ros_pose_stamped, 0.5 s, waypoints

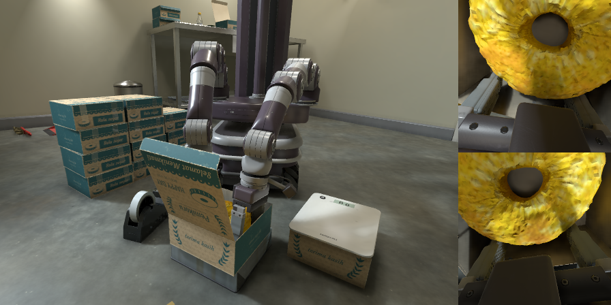R 567 -118 122, 1 2 -100, 91 -40 0, 94. L 629 17 112, 13 -8 -99, -90 40 -15, 94. Camera 1167 50 496, -94 -14 -31, -16 99 2
right_pose: {position: {x: 0.5669, y: -0.1178, z: 0.1219}, orientation: {x: -0.838, y: -0.546, z: -0.009, w: 0.006}}
right_gripper: {position: 0.0940}
left_pose: {position: {x: 0.6287, y: 0.0167, z: 0.1124}, orientation: {x: -0.541, y: 0.837, z: -0.070, w: 0.031}}
left_gripper: {position: 0.0940}

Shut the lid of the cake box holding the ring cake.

right_pose: {position: {x: 0.5889, y: -0.1580, z: 0.2102}, orientation: {x: -0.825, y: -0.552, z: -0.120, w: 0.024}}
right_gripper: {position: 0.0939}
left_pose: {position: {x: 0.6151, y: 0.0398, z: 0.2025}, orientation: {x: -0.542, y: 0.836, z: -0.078, w: 0.026}}
left_gripper: {position: 0.0939}
